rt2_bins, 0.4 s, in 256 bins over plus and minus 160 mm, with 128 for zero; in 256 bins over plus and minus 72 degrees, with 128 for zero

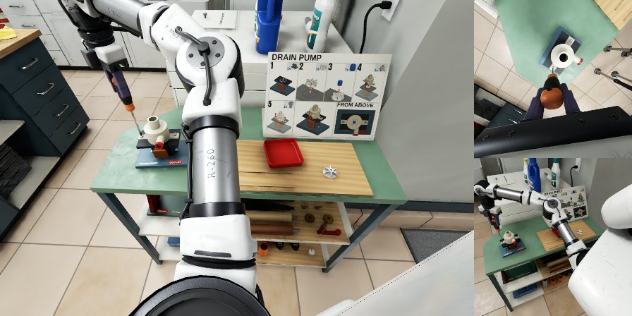R 861 41 268, -1 1 -100, -91 -42 0, 31. Base. Head -24 48. Camera 242 -32 590, 61 -27 -74, -40 -92 0

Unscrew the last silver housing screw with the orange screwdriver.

0 125 126 128 128 127 219 205 128 128 128 128 128
